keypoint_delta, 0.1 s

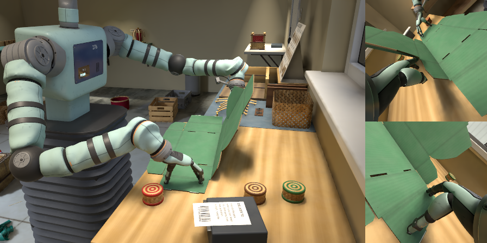R -8 466 747, 5 99 13, 100 -5 3, 81, tips 13 -11 103, 18 89 104, 4 89 105. L 190 400 1098, 1 100 6, 13 -6 99, 41, tips 13 -62 84, 22 -122 80, 4 -111 95. Base. Camera 1279, -1 35 94, 100 2 0

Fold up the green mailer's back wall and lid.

R503512500492497500492504501t498501500i500500500m500502501 L484494509508502492490497487t500500502i501496494m500495499 B500500500
